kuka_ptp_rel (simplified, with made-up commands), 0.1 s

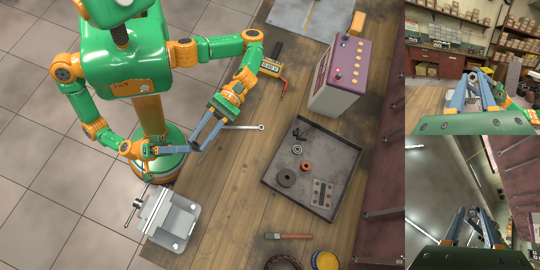R joints 28 -3 -38 98 -59 20 25, 398 146 295, 32 77 55, -23 63 -74, 35. L joints 118 101 -97 130 -46 28 -15, 389 161 307, 69 -72 -7, -67 -68 31, 24. Torso joints 770. Camera 636 104 964, -37 10 -92, 19 98 4

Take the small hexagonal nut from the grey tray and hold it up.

R: GRIP(0.0)
L: GRIP(0.0)
